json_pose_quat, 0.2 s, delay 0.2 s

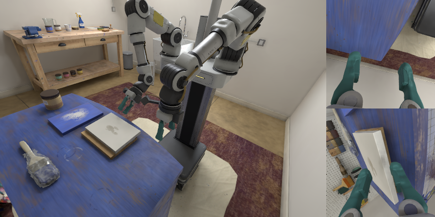R 504 -125 917, 82 0 -57, -57 0 -82, 30. L 563 160 999, 5 0 -100, -100 0 -5, 60. Camera 892 350 1357, -69 -44 -57, -59 80 9
{"right": {"position": [0.504, -0.125, 0.917], "rotation": [0.328, -0.628, 0.626, -0.326], "gripper": 0.030}, "left": {"position": [0.563, 0.160, 0.999], "rotation": [0.019, -0.706, 0.708, -0.016], "gripper": 0.060}}

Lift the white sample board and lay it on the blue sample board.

{"right": {"position": [0.504, -0.095, 0.899], "rotation": [0.421, -0.569, 0.570, -0.417]}}
